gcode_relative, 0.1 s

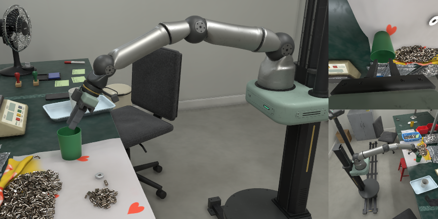R 876 113 124, 56 7 -82, -13 99 0, 31. Base. Camera 885 1295 638, -25 -89 -38, -96 27 0

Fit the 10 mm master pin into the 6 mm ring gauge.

G91 G1 X-1.4 Y-0.6 Z3.7
